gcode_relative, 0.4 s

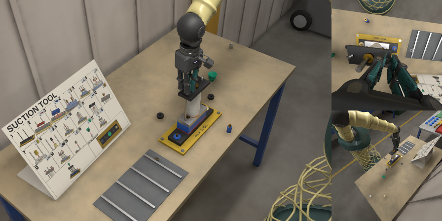R 649 -166 250, 0 0 -100, 68 73 0, 14. Base. Camera 651 798 1058, 5 -72 -69, -100 -8 1

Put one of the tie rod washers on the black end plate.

G91 G1 X0.6 Y0.4 Z-2.5 A0.0 B0.0 C0.0 S0.0
